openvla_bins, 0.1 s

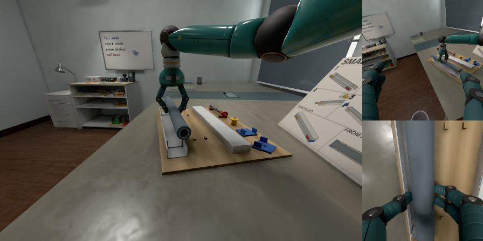R -32 -42 518, 0 93 37, 98 -7 19, 32, tips 0 -24 144, 12 26 146, -12 25 146. L -359 -222 -37, 28 -9 96, 90 36 -23, 126, tips 0 75 145, 12 -74 147, -12 -74 147. Base. Head -28 21. Camera 232, 0 -93 -36

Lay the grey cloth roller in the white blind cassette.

122 133 130 128 128 128 35 128 128 128 128 128 128 128 128 128 128 128 128 128 128 128 255 128 128 128 128 128 128 128 128 128 128 128 128 128 128
